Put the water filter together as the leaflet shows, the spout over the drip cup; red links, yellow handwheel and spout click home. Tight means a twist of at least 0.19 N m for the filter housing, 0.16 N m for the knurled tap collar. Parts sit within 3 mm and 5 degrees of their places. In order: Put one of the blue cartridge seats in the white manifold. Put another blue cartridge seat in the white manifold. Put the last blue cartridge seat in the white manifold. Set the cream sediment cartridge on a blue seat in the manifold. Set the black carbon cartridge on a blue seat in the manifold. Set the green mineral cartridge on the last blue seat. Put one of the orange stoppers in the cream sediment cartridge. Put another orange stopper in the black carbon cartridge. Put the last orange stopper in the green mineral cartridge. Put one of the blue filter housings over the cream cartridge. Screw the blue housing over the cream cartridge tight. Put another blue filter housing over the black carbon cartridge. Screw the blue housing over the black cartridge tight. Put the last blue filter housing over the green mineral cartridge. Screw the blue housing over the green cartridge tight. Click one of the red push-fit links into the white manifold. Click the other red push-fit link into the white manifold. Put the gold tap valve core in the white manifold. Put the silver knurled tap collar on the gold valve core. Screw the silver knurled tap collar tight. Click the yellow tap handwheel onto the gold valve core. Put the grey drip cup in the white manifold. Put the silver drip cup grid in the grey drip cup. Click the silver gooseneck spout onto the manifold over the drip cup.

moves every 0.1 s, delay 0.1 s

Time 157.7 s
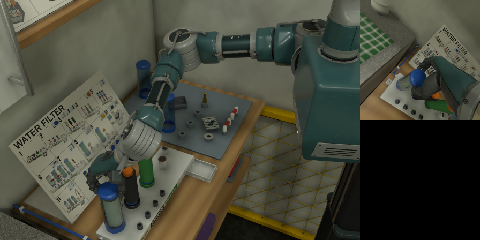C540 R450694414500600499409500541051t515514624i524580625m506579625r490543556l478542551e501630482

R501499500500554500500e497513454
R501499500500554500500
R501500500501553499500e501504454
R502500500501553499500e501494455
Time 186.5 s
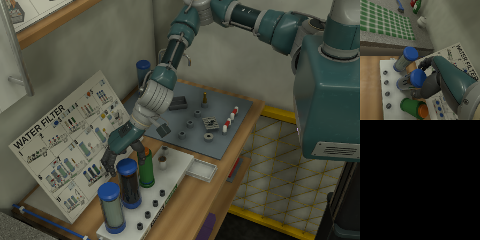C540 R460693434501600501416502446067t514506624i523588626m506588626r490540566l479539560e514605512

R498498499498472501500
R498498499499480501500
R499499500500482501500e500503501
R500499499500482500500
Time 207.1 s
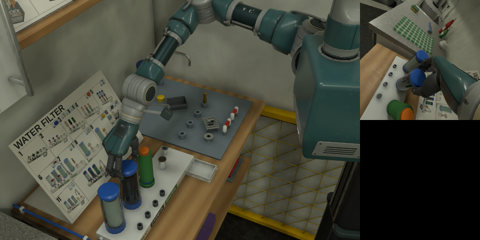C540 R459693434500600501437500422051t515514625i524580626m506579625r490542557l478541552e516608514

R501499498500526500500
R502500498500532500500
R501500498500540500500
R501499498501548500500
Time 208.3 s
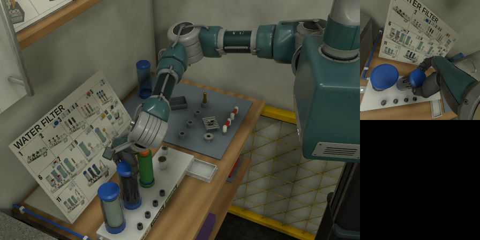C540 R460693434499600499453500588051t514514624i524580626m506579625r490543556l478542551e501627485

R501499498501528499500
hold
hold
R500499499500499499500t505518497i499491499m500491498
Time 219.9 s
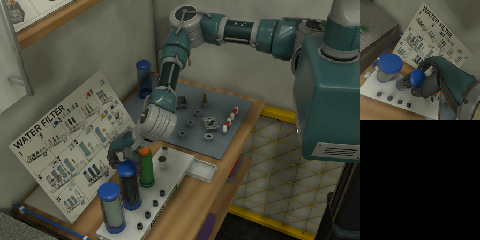C540 R459694434500600500413500549056t515511625i524582626m506581626r490540566l479539559e505618497

R501500499500507500500t500499500i500495500m500500499
R501500498500511500500t500499500i500499500m500499500
R502500498500520500500t501509500i499497500m500495499r500500499
R502499499501527500500t501518498i499492499m500490498r500500497l500500498
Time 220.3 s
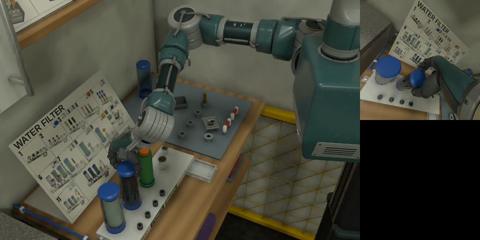C540 R459694434500600499423500564054t515511625i524580626m506580626r490540566l479539559e503620493

R502499499501531500500t502524496i498488498m500487497l501500497
R501500498500530500500t504523496r500500497e493510478
R501499499500519500500t508524496i498487498m499486497r500500497l501501497
R502499499t511523496r500500497
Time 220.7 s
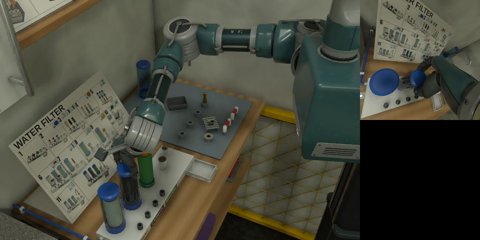C540 R459694434500600500450500587050t507514624i525578625m507580625r490540562l479539556e501623487

Rt515523496m498485496r500500497l500500498
Rt516524496r500500497l500500498
Rt512518498i498491499m498488498
R502499499500502499500t503506500i499497500m500496500r500500501l500501500
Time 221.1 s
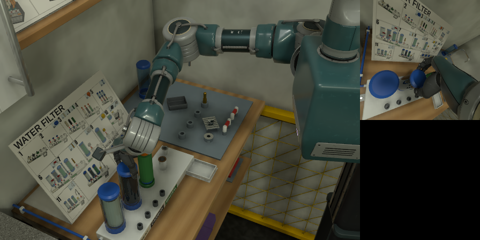C540 R460694434500600500451500587050t508514624i526578625m507580625r491540558l479539553e501623486

Rt499500500i499500500m501501500l500500501
Rt499499500i499501500m501501500
Rt500498500i500502500m500502500
Rt500498500i500502500m500502500l501500501
Rt501495500i500506500m499505500r500500501
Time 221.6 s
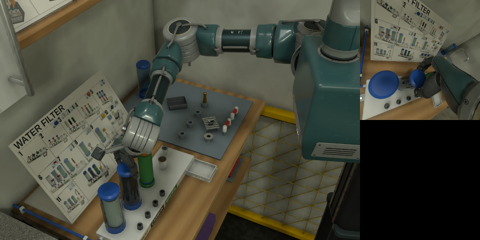C540 R460694434501600500453500588056t507511624i526581626m508583626r491540560l479539554e501623486

Rt504492500i499510499m499508499r500500503l500500503
Rt506494501i498507500m499506500r500501503
Rt506497501r499501503l500500503
Rt504499500r500500502
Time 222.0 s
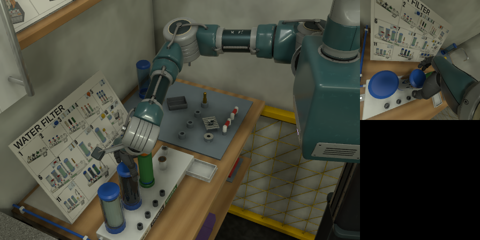C540 R460694434501600500453501588071t512504625i524590625m507590626r490541563l479539557e501623486

Rm500499500r500500502l500500502
Rr500500502
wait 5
R500500498
hold
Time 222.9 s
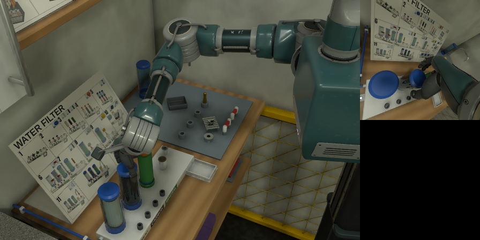C540 R460694434501600500453500588071t514504624i524590626m507589626r490541566l478539559e501623486

hold
R501499499
hold
R501497499t501497500i500503500m500503500
R501489499t501495500i500505500m500506500
R501479501
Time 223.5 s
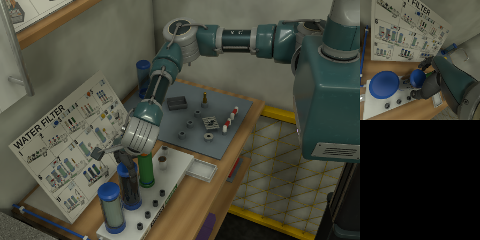C540 R460693434501600500453500588074t515503624i524591626m507591626r490541566l478539559e501623486

R501472511500499500500
R501473523500498500500t500499500e507473523
R502483538500497500500
R502493549501496500500e519481540
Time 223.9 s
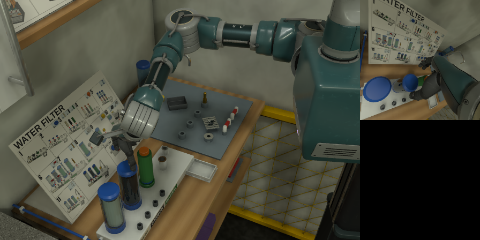C540 R459684439500600500452501588081t515499624i524594626m507595626r490541566l478539559e502616491

R502499554500495500500e524487543
R502499553500495500500e528491544
R503500552500496500500e530496541
R502500552500496500500e533501540
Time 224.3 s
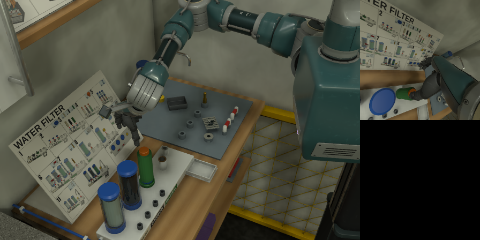C540 R460682461500600500446501584081t515499624i524595626m507595626r490541566l478539559e512610509

R502500552500496500500
R502500553501496500500
R502500553501495501500
R501499553500495501500
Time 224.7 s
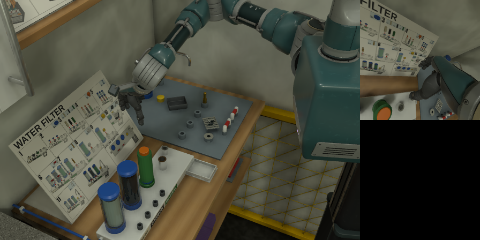C540 R460682486501600500440500580081t515499624i524595626m507595626r490541566l478539559e530611528

R502499553500496501500e535498523
R502499553500496500500
R502499552500495500500
R502500553500496500500
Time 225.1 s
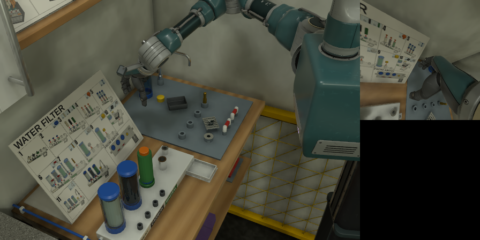C540 R460682509501600500435501576081t515499624i524595626m507595626r490541566l478539559e544611537

R501499553501496501500
R501500553501496501500
R502499553500495501500
R502499553500495501500e520500505
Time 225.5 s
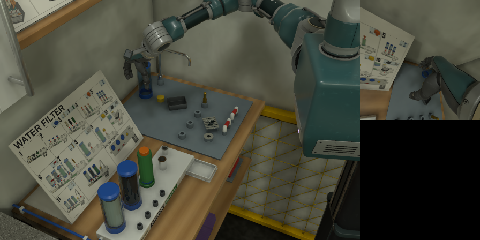C540 R460683532501600500430501571081t515499624i524595626m507595626r490541566l478539559e556612542

R502499553500496501500e515500504
R501498553501496501500e511502503
R502499553501496500500e506502501
R502499553500496500500e501501500
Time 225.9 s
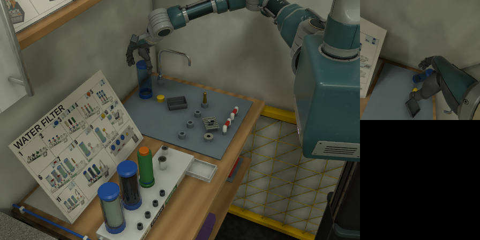C540 R461683556500600500425500566081t515499624i524595626m507595626r490541566l478539559e560612543

R501499551500496501500e497502499
R501500547501496501500e493503498
R502506535501497501500
R502512522501498500500
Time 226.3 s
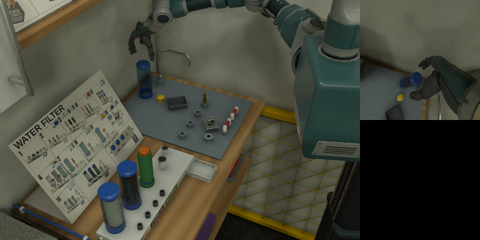C540 R461683577500600500422501562081t515499624i524595626m507595626r490541566l478539559e558613543

R502514510
R501511501
R501506498
hold
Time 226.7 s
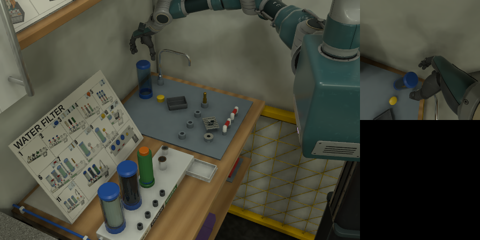C540 R461689581501600500421501561081t515499624i524595626m507595626r490541566l478539559e556615542

hold
R502499498
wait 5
R502498497
hold
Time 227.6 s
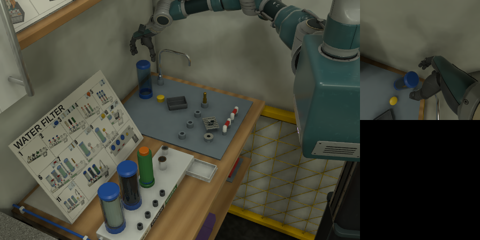C540 R461689581501600500421500561081t515499624i524595626m507595626r490541566l478539559e557615542

hold
hold
R500507498t500504500i500498500m500498500
R498516498500499501500t500506500i500496500m500496500
R498520498t500506500m500496500
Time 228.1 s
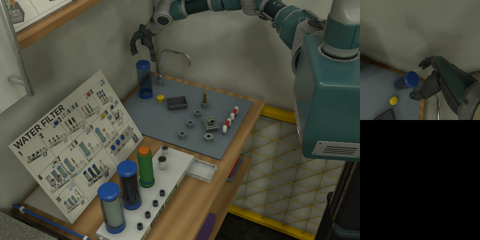C540 R461691581500600500421500561078t515501624i524593626m507594626r490541566l478539559e555616542

R499518498t500506500i500496500m500495500
R501514498t500505500i500496500m500495500
R502510498t500505500i500496500m500495500
R502504498t500505500i500496500m500495500
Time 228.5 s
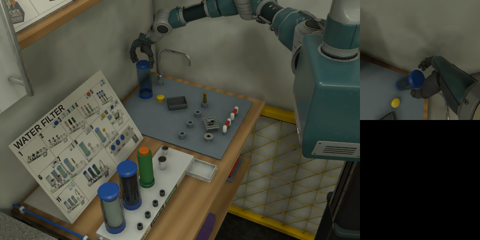C540 R460699581500600500420500560065t515508624i524588626m507588626r490541566l478539559e553619541

Rt500505500i500496500m500495500
Rt500504500i500496500m500495500
Rt500504500i500496500m500495500
Rt500499500i500495500m500494500
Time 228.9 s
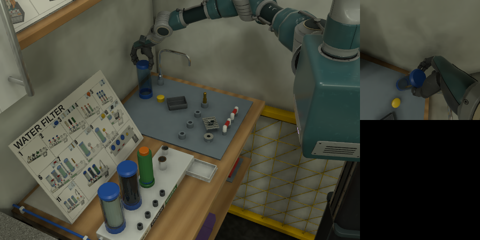C540 R460699581500600500420500560056t515513624i524584626m507582626r490541566l478539559e553619541

R501499498i500495500m500500499
Rt500508500i500498500m500496499
Rt501527496i499492499m499490497r500500498l501500498
Rt503540489i498484497m499482495r500500497
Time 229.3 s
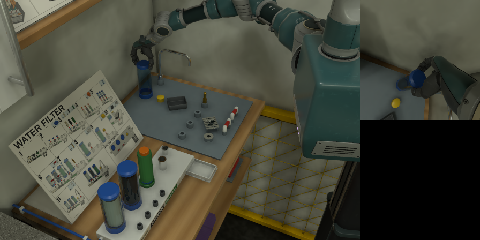C540 R460699581500600500420500560054t515512624i524580626m507580625r490541566l478539559e553619541

Rt504542486i498480496m499479493r500500497l501500497
Rt504542486i498477495m500476493r500500497
Rr500500497l500500498
R502497498r500500497l500500498
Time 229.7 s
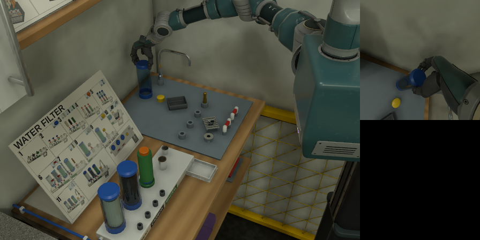C540 R460699581500600500420500560050t515516624i523581625m506580625r490540563l479539556e553619541

R502488495m499477493r500500497l500500498
R502478489500498500500
R503475473500493500500i498478496r500501497l500501498
R505477457500489500500e519489506
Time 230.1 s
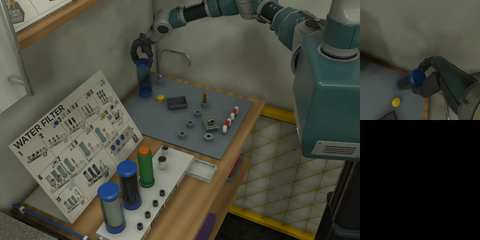C540 R460694578500600500419500559049t515515625i523580625m506579625r490540559l479540554e557617542

R505479448500487500500e518491506
R505480446500487500500r499501499l500501498e517494504
R505481445500486500500e513497502
R505481445499486500500e510495501
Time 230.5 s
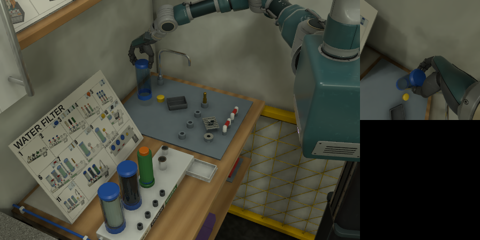C540 R462686558500600501410499543049t515515625i523580625m505579625r490542557l478541551e565613544

R505481446499486500500t503542486r500501499
R505481446500486499500
R505480446500486500500
R504480446499486500500
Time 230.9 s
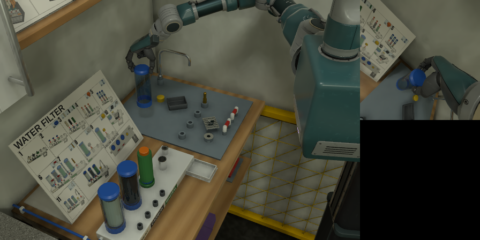C540 R464678536500600501403500524049t515515625i523580625m506579625r490543556l478541551e568612545

R505480447499486500500
R504480446500486500500
R505481446500487500500e491493498
R505481446500487499500e487490497
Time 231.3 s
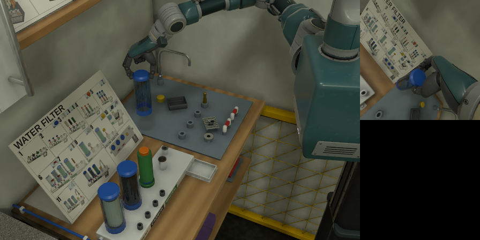C540 R465671516499600500400499506049t515515625i523580625m506579625r490543556l478541551e567611544

R505480446500486499500
R505481447500486500500
R505480447499486500500
R505481447499486500500
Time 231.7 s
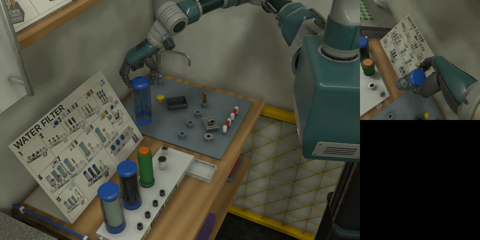C540 R467663494500600501401500486049t515515625i523580625m506579625r490543556l478541551e560607543

R504480447500486500500
R504481447500487500500e474486489
R505481448500487500500
R505483451500488500500
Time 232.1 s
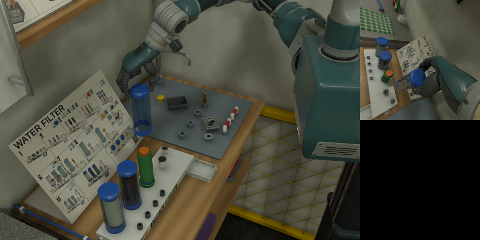C540 R468654470500600500406500465049t515515625i523580625m506579625r490543556l478541551e547601537

R504491460500490500500
R503500472499493500500t502542485
R503508485499496500500
R502509495
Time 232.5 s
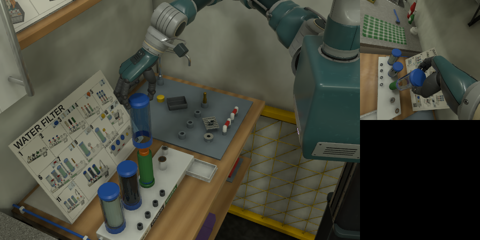C540 R470652455500600500412500453049t515515624i523580625m506579625r490543556l478541551e540600534

R502506498
hold
hold
hold
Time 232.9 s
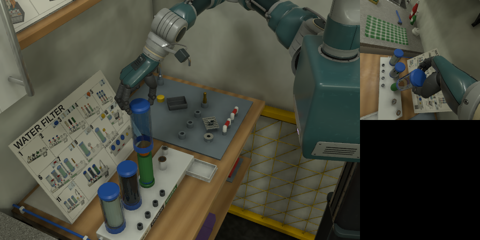C540 R470654454500600500412500452049t514515624i523580625m506579625r490543556l478541551e540601534

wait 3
R501499499
R500500499
hold
R501500499
hold
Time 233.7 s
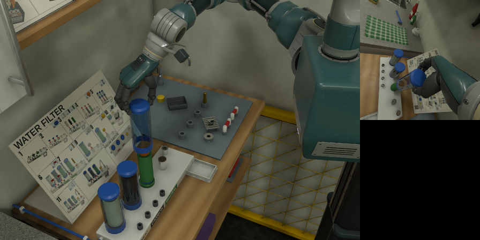C540 R470655455500600500412500452049t514515624i523580625m506579625r490543556l478541551e540601534

hold
R501506498
R501512498e498501498
R501515498e498504499
R501514498501500500500e498506500
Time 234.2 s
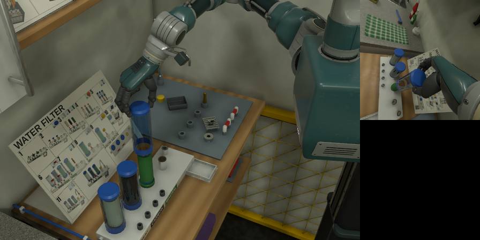C540 R470658455500600500412500452049t514515624i523580625m506579625r490543556l478541551e539602533

R502516499e498506499
R502519499
R501525499
R501531498t505542486
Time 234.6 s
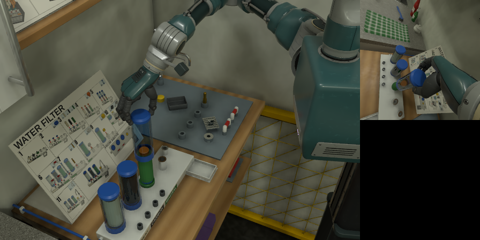C540 R470666455500600500412500452049t514515624i523580625m506579625r490543556l478541551e538605533

R501535499
R501534499
R501532499
R501528498
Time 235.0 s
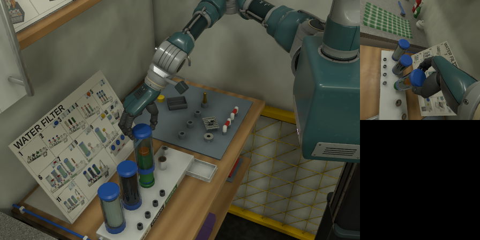C540 R470680455500600501412500452049t515515624i523580625m506579625r490543556l478541551e536612533

R501520498e497508498
R501512498e498502499
R501505499e501501501
R502502499500500500500
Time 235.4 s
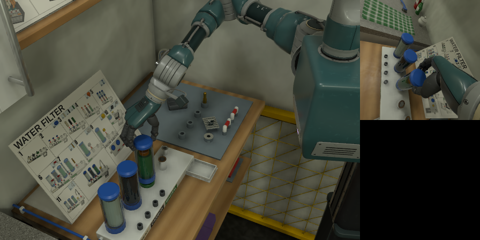C540 R470688454500600501412500452049t515515624i523580625m506579625r490543556l478541551e535614532

hold
R501499499
hold
hold
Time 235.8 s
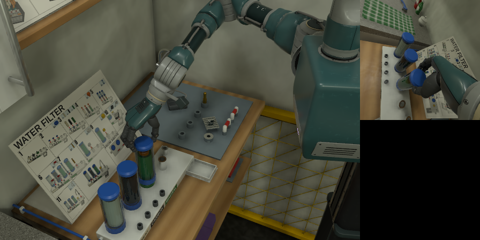C540 R470689455500600500412500452049t515515624i523580625m506579625r490543556l478541551e535615532

R501502499
R501506499
R502507499
R502505499
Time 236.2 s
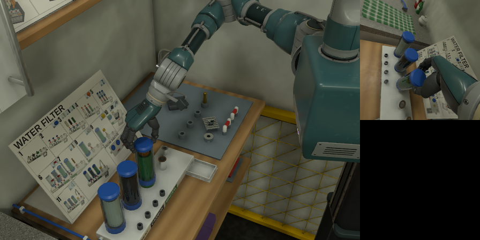C540 R470691455500600500412500452049t515515624i523580625m506579625r490543556l478541551e535616532

R501503499
hold
hold
R501500499500505500500t503539487i498479496m501480494
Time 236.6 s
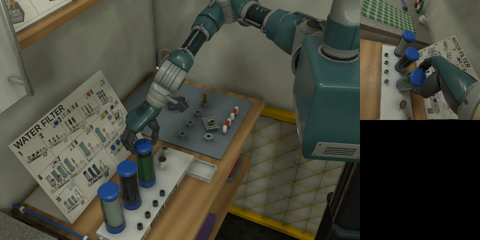C540 R470692455500600500412500452049t515515624i523580625m505579625r490543556l478541551e535617532

R501500499500512500500t502534490i498482497m501482495
R501500499500527500500t502531492i498484497m501484496
R501500498500542500500t502528494i498485498m500485497e484515488
R501500498500549500500t502526494i498487498m500486497
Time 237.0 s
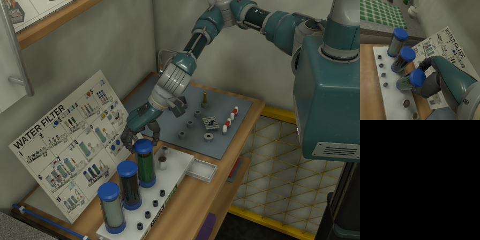C540 R470692455500600500402500478050t514515624i524580625m507580625r490543556l478541551e534619531

R501500498500550500500t502525495e470513474
R501500498501551499500t502524495i498488498m500487497
R501500498501551499500
R501500498501551499500t502523496i499489499e471516464
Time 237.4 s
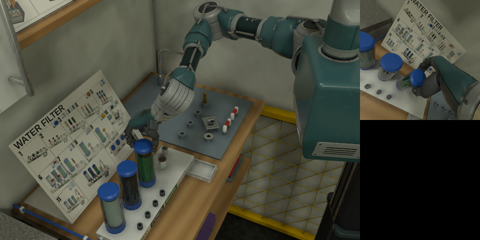C540 R470692454500600499418500557050t514514624i523580625m507580625r490543556l478541551e519628517

R501500499501550499500i499490499m500488498e473508464
R501500498501550499500e473491465
R501500498500547499500e475479467
R501500499500531499500t503523496e485482480
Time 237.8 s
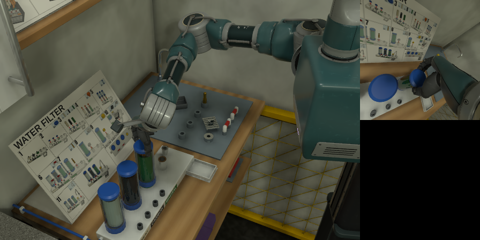C540 R470692454500600500467500594051t514514624i524580625m507580625r490543556l478541551e511628506

hold
R502500499500502500500t504522496
hold
hold
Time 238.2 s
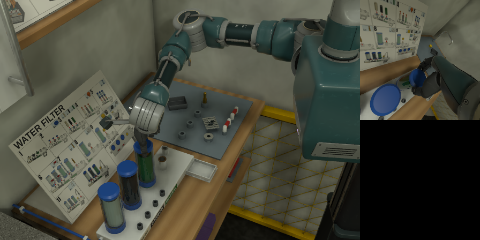C540 R470692454500600500485500599051t516514624i524580625m507579625r490543556l478541551e507624501

R500500498500499500500t501517497i499493499m500492498e499496499
R500500498500498500500t500506500i499497500m500497500e498492498
R500500499500497500500t500499500i500501500m500501500e499491500
R501500499500497500500t500499500i500501500m500501500e500491502
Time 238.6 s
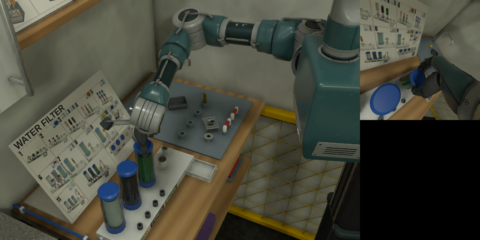C540 R470692454500600500483500599053t516512624i523581625m507580626r490543556l478541551e507621500

R501500499500494500500t500498500i500502500m500502500e501493503
R501500498500487500500t500498500i500502500m500502500
R501500499500470500500t500495500i500506500m500506500r500499501l500499501
R501499499500454500500t499494500i500507500m500507500r500497503l501498503e515483526
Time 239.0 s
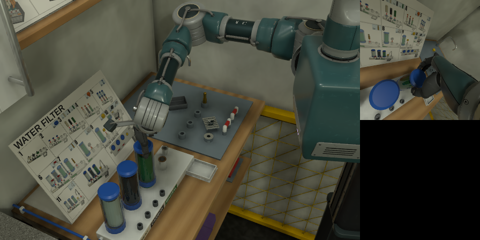C540 R470692454500600500469500595058t516510624i524583625m507583626r490543556l478541551e507619501

R501499500500446500500t499496500i500504500r500498506l501498505
R501499500499445500500m499502500
R501499499499445500500i500499500r500500503
R501499499499444501500m500499500r500500502l500501503
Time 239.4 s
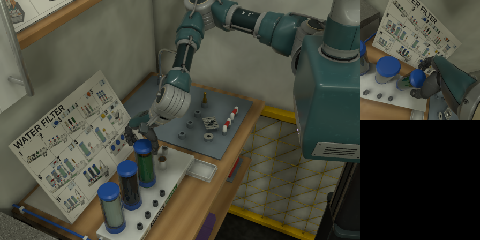C540 R470692454501600500407501538068t515506624i524588625m506589626r490540562l479539556e519612518

R501499499499444501500r500500502e535487532
R501499499499445501500r500500502l500500503
R500499498499452501500r500500502
R500500498499460500500r500500502e506476501
